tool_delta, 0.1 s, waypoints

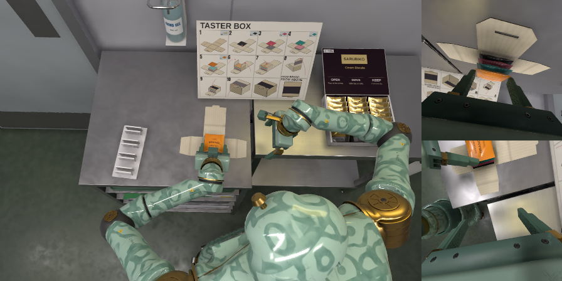R 196 973 371, -26 97 2, 6 0 100, 110. L 10 1032 365, 5 67 74, -100 -1 8, 69. Base. Camera 1934, 0 93 36, 100 0 0

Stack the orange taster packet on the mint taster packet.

R500500500500499501500 L500500501500500500497 B500500501
